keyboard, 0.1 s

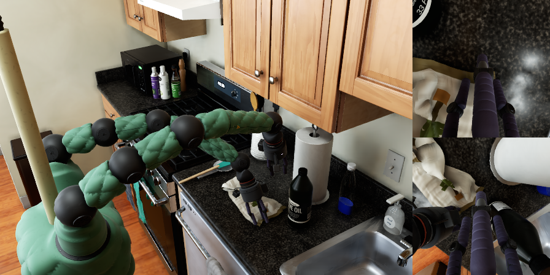R 233 825 1207, 17 96 23, 87 -26 41, 43. L 163 1005 1131, 31 89 -34, -34 -23 -91, 42. Camera 1027, -3 49 87, 100 5 0

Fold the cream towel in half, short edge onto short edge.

L> f1 x10
